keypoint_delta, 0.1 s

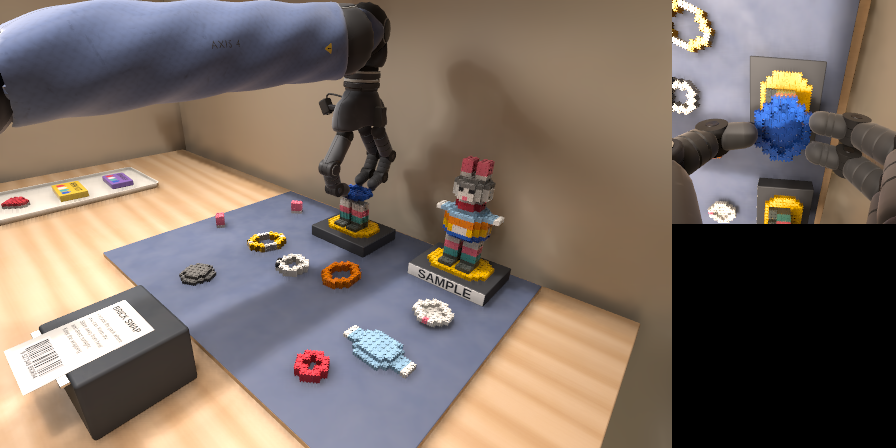R 41 249 669, -1 100 -1, 67 2 75, 44, tips 0 -35 159, 15 31 160, -15 31 160. Base. Camera 356, 1 43 90, 100 -2 0

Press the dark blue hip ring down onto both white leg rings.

R499501500511500512492499489t500507497i500494498m500495498 B500500500
